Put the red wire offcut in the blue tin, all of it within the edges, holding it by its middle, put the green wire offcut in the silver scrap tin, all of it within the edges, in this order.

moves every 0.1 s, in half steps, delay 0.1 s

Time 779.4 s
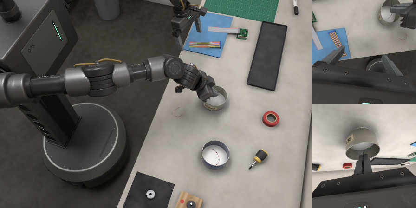C559 R544759407557581515476499597002e443692383 L521732456523596482435502424110e476654521

R500550500
R500540498e496536511
R502520500e499518508
R500510500
hold
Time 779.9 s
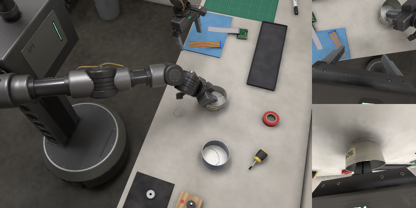C559 R545769407557581515475500597002e442701386 L521732456523596482435502424110e476654521

hold
hold
R500498500500500500511
hold
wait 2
R494486497
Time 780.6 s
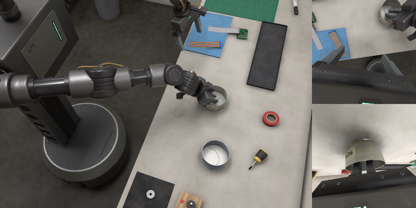C559 R545769407557581515475500597013e442701386 L521732456523596482435502424110e476654521

R487456496
R479426492e506420434
R472414495e499416439
R474430495
R486464498
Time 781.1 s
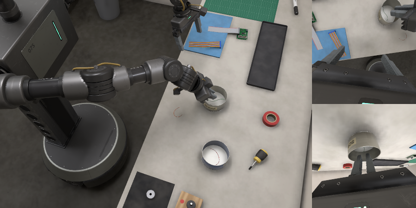C559 R541757406558580515475500597013e443687376 L521732456523596482435502424110e476654521

R496492499
hold
hold
R474484495500500500540
R445466492500500500540
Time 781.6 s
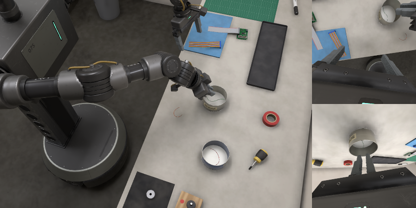C559 R540752406557581515475500597013e443683373 L521732456523596482435502424110e476654522

R421446486500500500540
R411444484500500500540
R415444485500500500540
R423452488500498502540
R439460491500498502540
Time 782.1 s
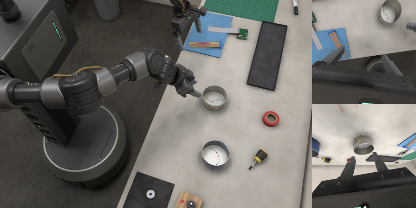C559 R522741403558580515475500597059e437667354 L521732456523596482435502424110e476654521

R453470492500500502537
R472484495
hold
hold
hold
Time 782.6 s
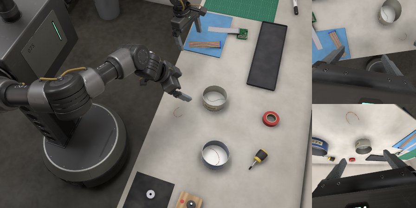C559 R512735401557581515474500597110e433661347 L521732456523596482435502424110e476654522

hold
hold
hold
hold
hold
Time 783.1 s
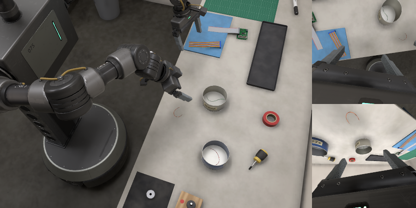C559 R512735401557581515474500597110e433661348 L521732456523596482435502424110e476654521

hold
hold
hold
hold
hold
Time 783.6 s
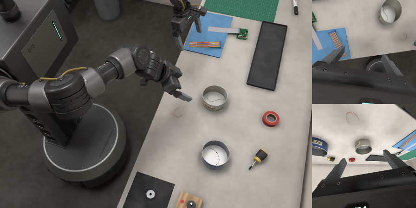C559 R512735401557581515474500597110e433661348 L521732456523596482435502424110e476654521

done
